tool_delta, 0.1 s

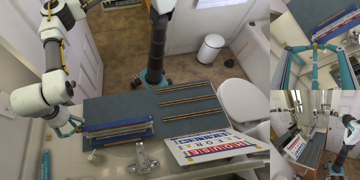R -294 634 156, 0 100 -2, 63 -1 -77, 10, tips 0 -10 198, 10 7 198, -10 7 199. Base. Camera 945, -4 88 47, 100 5 0

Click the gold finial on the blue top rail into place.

R499501494501501500490t500506499i492494498m510493497 B500500500
